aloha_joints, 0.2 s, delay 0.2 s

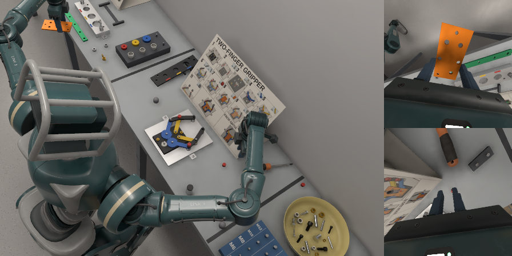R joints 109 51 -108 86 -78 88 -101, 514 -311 905, 0 0 -100, -71 -70 0, 22. L joints 115 75 -110 56 -87 97 -67, 415 643 920, -1 0 -100, 74 68 0, 58. Torso joints 280. Base. Camera -152 -478 1995, 47 28 -84, 67 -73 13
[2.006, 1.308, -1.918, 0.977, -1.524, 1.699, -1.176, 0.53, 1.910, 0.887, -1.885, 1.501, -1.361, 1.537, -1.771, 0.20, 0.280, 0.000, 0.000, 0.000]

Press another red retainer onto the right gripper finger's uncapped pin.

[2.006, 1.306, -1.918, 0.975, -1.524, 1.700, -1.177, 0.44, 1.910, 0.887, -1.885, 1.502, -1.361, 1.536, -1.770, 0.20, 0.280, 0.002, -0.010, 0.028]
